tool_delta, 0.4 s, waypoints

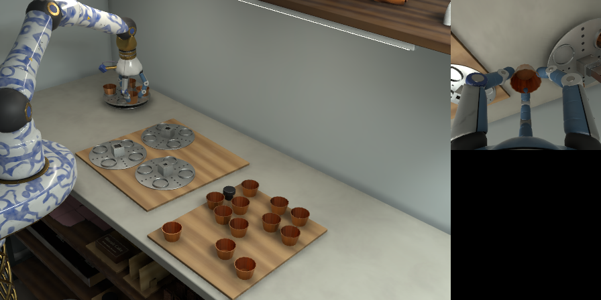R -307 824 1787, 2 100 7, 23 -7 97, 42, tips 0 -30 146, 25 14 146, -25 14 146. Base. Camera 917, 2 50 86, 100 -4 0

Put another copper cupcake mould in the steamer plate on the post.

R559564513499502482485t500509497i489494496m511492495 B500500500
